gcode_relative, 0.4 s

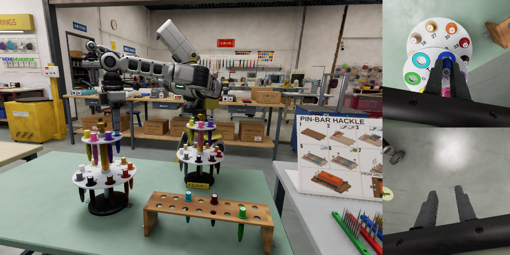R 490 -469 419, 0 0 -100, 89 -45 0, 29. L 553 325 297, 0 0 -100, 0 100 0, 13. Base. Camera 712 1029 477, -53 -80 -26, -84 55 2

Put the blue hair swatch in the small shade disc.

T2 G91 G1 X-0.5 Y-1.7 Z-16.3 A0.0 B0.0 C0.0 S12.4
